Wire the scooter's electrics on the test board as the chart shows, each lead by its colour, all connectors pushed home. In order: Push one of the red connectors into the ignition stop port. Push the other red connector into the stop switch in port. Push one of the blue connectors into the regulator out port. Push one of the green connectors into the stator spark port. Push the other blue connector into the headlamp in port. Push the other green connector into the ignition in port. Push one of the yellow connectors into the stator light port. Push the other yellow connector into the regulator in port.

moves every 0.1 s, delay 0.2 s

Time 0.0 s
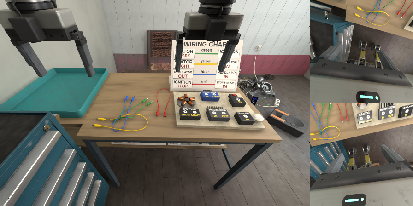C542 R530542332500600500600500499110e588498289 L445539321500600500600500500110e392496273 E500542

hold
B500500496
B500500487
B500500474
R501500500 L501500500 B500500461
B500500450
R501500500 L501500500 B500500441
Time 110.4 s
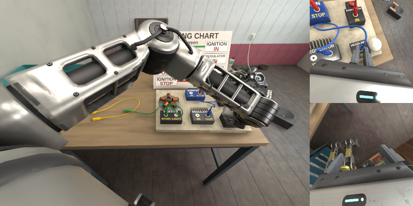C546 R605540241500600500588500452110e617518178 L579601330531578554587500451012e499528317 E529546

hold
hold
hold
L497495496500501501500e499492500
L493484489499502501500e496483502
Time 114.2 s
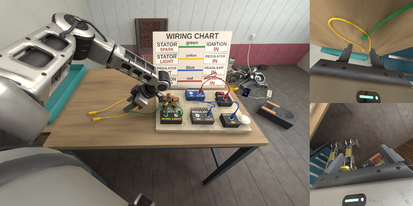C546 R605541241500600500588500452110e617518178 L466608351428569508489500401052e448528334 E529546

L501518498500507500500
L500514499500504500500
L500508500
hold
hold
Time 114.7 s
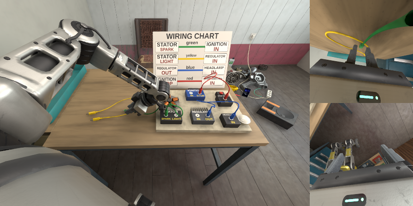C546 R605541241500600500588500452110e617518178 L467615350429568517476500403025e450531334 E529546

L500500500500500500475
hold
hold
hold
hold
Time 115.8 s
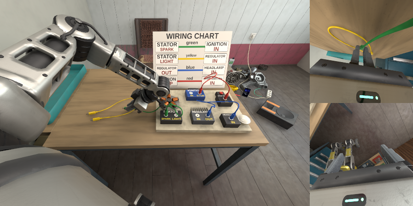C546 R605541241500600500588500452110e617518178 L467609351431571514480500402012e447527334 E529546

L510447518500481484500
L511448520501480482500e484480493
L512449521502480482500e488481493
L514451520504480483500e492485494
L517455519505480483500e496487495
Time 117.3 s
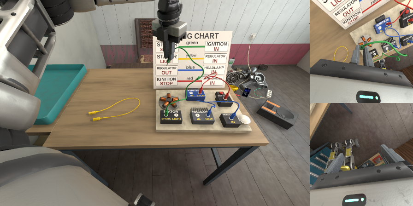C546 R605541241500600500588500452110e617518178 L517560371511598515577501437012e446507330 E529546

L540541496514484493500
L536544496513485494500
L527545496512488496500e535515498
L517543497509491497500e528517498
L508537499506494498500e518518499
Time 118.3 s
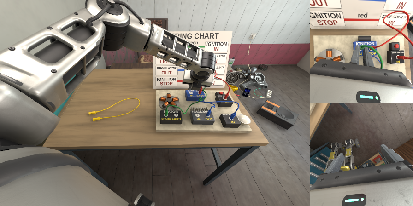C546 R605541241500600500588500452110e617518178 L545596370513583553597500476012e473520330 E529546

hold
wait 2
L500502501
L500503501
L500505500
L500506500
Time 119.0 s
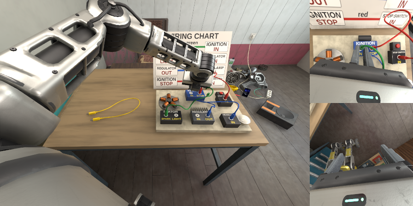C546 R605541241500600500588500452110e617518178 L545597370513583553597500476012e473521330 E529546

L500507500
L500507500
L500506500
L500505500500500500500
hold
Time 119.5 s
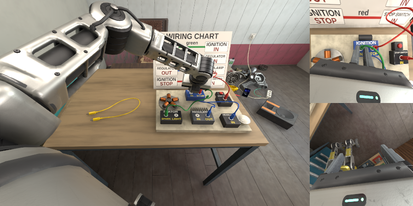C546 R605541241500600500588500452110e617518178 L545599371513583554597500476012e474522330 E529546

hold
L500506500
L500510500
L500513500
L500515500
L499515500
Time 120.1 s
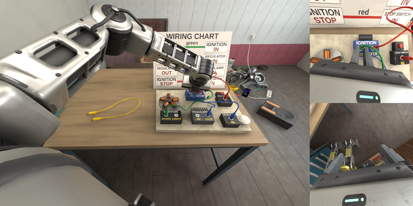C546 R605541241500600500588500452110e617518178 L546600371513583555597500476012e474523331 E529546

hold
hold
L500508500
L500502501497500501510
L500500501497500501507
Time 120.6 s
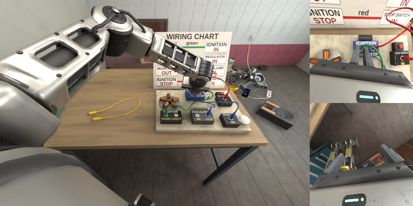C546 R605541241500600500588500452110e617519179 L546600371514582556597500476012e474524331 E529546

L500498501499500500500
L500499500
hold
hold
L500501500
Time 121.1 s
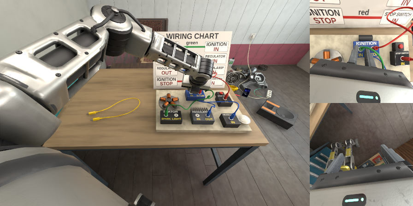C546 R605541241500600500588500452110e617518178 L545600371513583554597500476019e474523330 E529546

L500501500500500500481
hold
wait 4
L500504500
L500508500
L500512500
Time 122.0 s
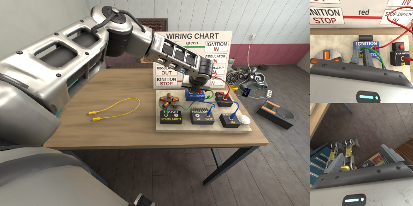C546 R605541241500600500588500452110e617518178 L545600371513583554597500476012e474524330 E529546

L500514500
L500514500e504504499
hold
hold
hold
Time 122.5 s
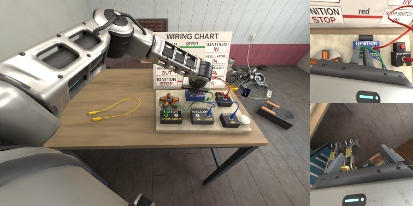C546 R605541241500600500588500452110e617518178 L546602372513582555597500476012e475524331 E529546

L500506500
L500502499
L500500499
L500499499
L500498499
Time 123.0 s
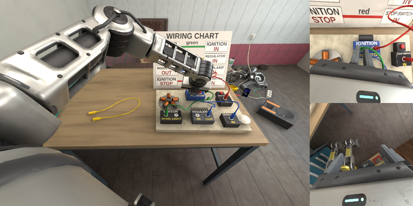C546 R605540241500600500588500452110e617518178 L545601371513583555597500476012e475524330 E529546

hold
hold
L500498499499500500514
hold
hold
hold
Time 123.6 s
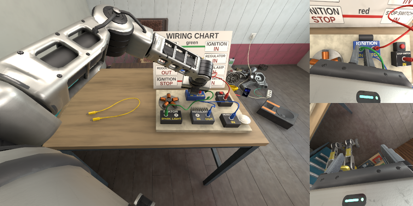C546 R605540241500600500588500452110e617518178 L546601371513583554597500476027e474524330 E529546

L498494497
L496482489499501501500
L490470484495505502526
L481462483490508503500e470472502
L470464483486511505500
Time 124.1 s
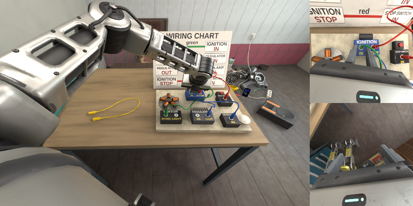C546 R605540241500600500588500452110e617518178 L545597369513584553597500475026e473521330 E529546

L458472483483514507500
L449482484482515508500
L445488485482515509500
L443492485483515510500
L442494484484515511500e463499494
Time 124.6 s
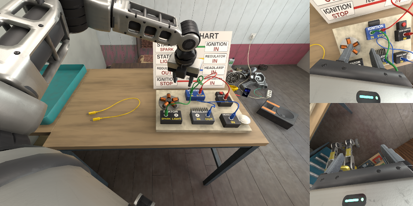C546 R605541241500600500588500452110e617518178 L526581359513595527589501455052e450511331 E529546

L442496484484515512500
L441498485485514513500
L440500486486514514500
L440501486486515514500
L440504486487515515500e480503493
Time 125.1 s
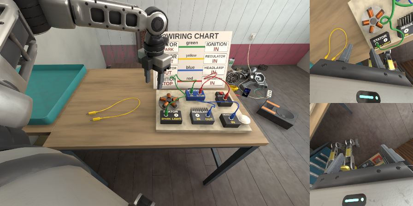C546 R605541241500600500588500452110e617518178 L495578351496600497573501432052e430512328 E529546

L441510487488515517500e484504494
L443517488489515517500e486507495
L445524489490515518500
L448528490491515518500
L450531491492514518500
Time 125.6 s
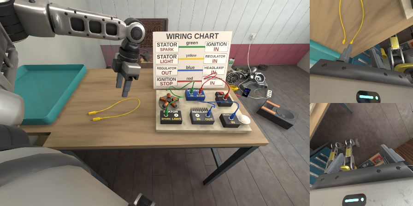C546 R605541241500600500588500452110e617518178 L463582344465592480551500414052e419515325 E529546

L455532492494513516500
L463532494496511513500
L472529496497508510500
L481526498498506507500e503515503
L490519498499504504500e504512503
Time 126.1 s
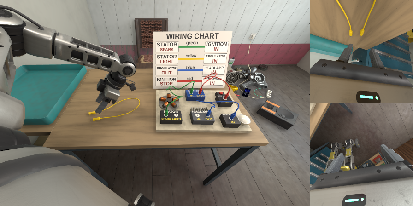C546 R605541241500600500588500452110e617518178 L438599339435574482527500404052e416522324 E529546

L497510499500501502500e503506502
L500503500
hold
hold
hold
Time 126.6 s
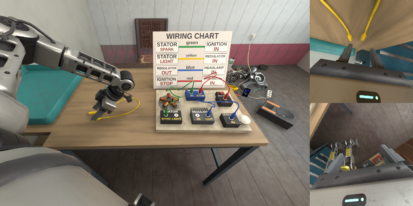C546 R605541241500600500588500452110e617518178 L432607338428568484522500402052e418527326 E529546

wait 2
L499507500500500500473e499507500
L499515500500499500500e499513501
L499519500
L500520500
L500515499
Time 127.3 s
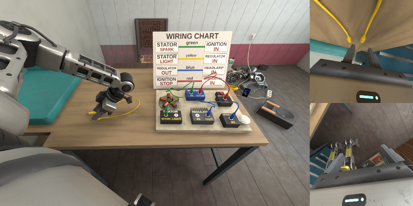C546 R605541241500600500588500452110e617518178 L432610338429568483523500403025e418530326 E529546

L500508500
L500503500
L500501500
L500501500500500500475
hold
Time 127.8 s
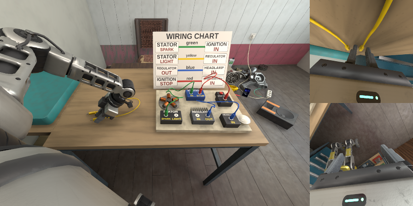C546 R605541241500600500588500452110e617518178 L432617338428568483523500403025e420533327 E529546

hold
hold
hold
hold
L505489498501496495500
L512476496503491490500
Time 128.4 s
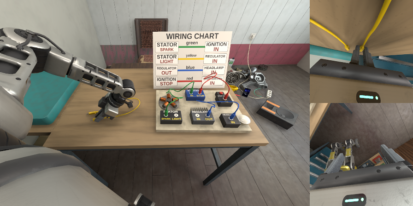C546 R605541241500600500588500452110e617518178 L432617338428568483523500403013e420533327 E529546

L520468494505487486500
L527467492506485483500
L534472490507484483500
L538479489508483483500
L540484489509483484500
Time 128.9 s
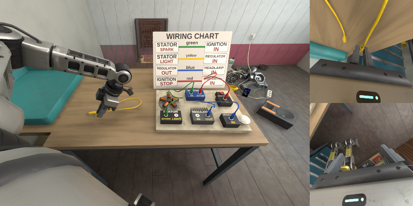C546 R605541241500600500588500452110e617518178 L440605336447582478540501408012e410528321 E529546

L541485489510484484500e495492495
L542486490512484485500e497493497
L543488491513483486500
L543491491513483486500
L543494491514484487500
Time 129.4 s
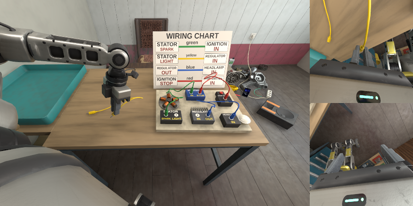C546 R605540241500600500588500452110e617518178 L462594330481597484566501425012e406525318 E529546

L543497492515484488500
L543499492516484489500
L542500492517483490500e533493519
L542500493517483491500e543492522
L541501496517484492500e555496521
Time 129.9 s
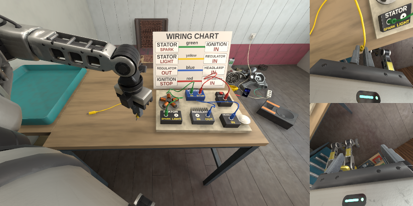C546 R605541241500600500588500452110e617518178 L486592325505599510586501449012e413524322 E529546

L541502500518483493500
L541502504518483494500
L540503507518484495500
L535505514518484497500
L529506520517486498500e551509497
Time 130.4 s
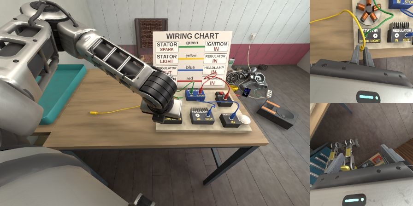C546 R605541241500600500588500452110e617518178 L509592324509589545598501479012e444522333 E529546

L519506522512490499500e532505496
L509505521507494500500
L502505513503497500500
L500504504
L500502500
